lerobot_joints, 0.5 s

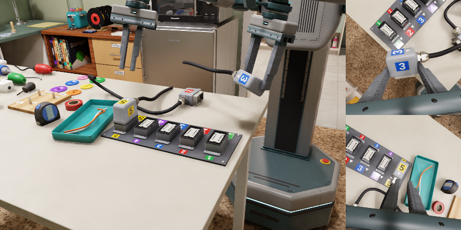R joints 108 47 -103 87 -93 74 15, 756 -348 183, 38 -1 -93, 41 -90 18, 20. L joints 94 21 -82 97 -93 88 43, 636 3 151, 17 -15 -97, -56 -83 3, 72. Torso joints 566. Camera 1422 221 436, -76 -48 -44, -51 86 -4
{"right_j1.pos": 108.3, "right_j2.pos": 47.0, "right_j3.pos": -103.1, "right_j4.pos": 87.5, "right_j5.pos": -92.8, "right_j6.pos": 74.2, "right_j7.pos": 14.9, "right_grip.pos": 16, "left_j1.pos": 93.7, "left_j2.pos": 20.6, "left_j3.pos": -82.0, "left_j4.pos": 97.1, "left_j5.pos": -93.1, "left_j6.pos": 87.9, "left_j7.pos": 42.7, "left_grip.pos": 56, "t1.pos": 565.5}

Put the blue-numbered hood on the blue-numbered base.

{"right_j1.pos": 105.7, "right_j2.pos": 46.6, "right_j3.pos": -99.2, "right_j4.pos": 79.6, "right_j5.pos": -82.5, "right_j6.pos": 76.5, "right_j7.pos": -18.8, "right_grip.pos": 16, "left_j1.pos": 88.2, "left_j2.pos": 26.0, "left_j3.pos": -76.8, "left_j4.pos": 101.8, "left_j5.pos": -98.3, "left_j6.pos": 72.7, "left_j7.pos": 23.4, "left_grip.pos": 49, "t1.pos": 565.7}
